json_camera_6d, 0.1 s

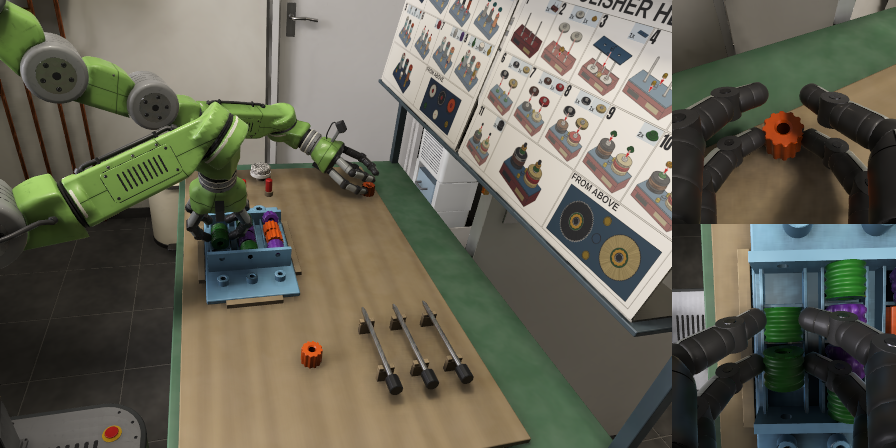R -218 6 894, -18 53 83, 97 -6 25, 21, tips 18 -19 146, 18 18 145, -18 21 147, -18 -22 146. L 77 -107 1159, 84 55 5, -28 51 -82, 20, tips 18 18 147, 18 -19 147, -18 -21 148, -18 21 148. Base. Camera 582, 9 -83 -54
{"right": {"position": [-0.218, 0.006, 0.894], "rotation": [-0.181, -0.849, 0.497, 0.966, -0.060, 0.251], "gripper": 0.021, "thumb": [0.018, -0.019, 0.146], "index": [0.018, 0.018, 0.145], "middle": [-0.018, 0.021, 0.147], "ring": [-0.018, -0.022, 0.146]}, "left": {"position": [0.077, -0.107, 1.159], "rotation": [0.472, -0.669, -0.575, -0.279, 0.505, -0.817], "gripper": 0.020, "thumb": [0.018, 0.018, 0.147], "index": [0.018, -0.019, 0.147], "middle": [-0.018, -0.021, 0.148], "ring": [-0.018, 0.021, 0.148]}, "base": [0.000, 0.000, 0.000]}

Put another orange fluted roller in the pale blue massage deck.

{"right": {"position": [-0.218, 0.008, 0.894], "rotation": [-0.186, -0.834, 0.520, 0.966, -0.058, 0.252], "gripper": 0.021, "thumb": [0.018, -0.019, 0.146], "index": [0.018, 0.018, 0.146], "middle": [-0.018, 0.016, 0.145], "ring": [-0.018, -0.017, 0.145]}, "left": {"position": [0.077, -0.106, 1.159], "rotation": [0.474, -0.668, -0.574, -0.278, 0.505, -0.817], "gripper": 0.016, "thumb": [0.018, 0.016, 0.147], "index": [0.018, -0.017, 0.147], "middle": [-0.018, -0.017, 0.147], "ring": [-0.018, 0.017, 0.147]}, "base": [0.000, 0.000, 0.000]}
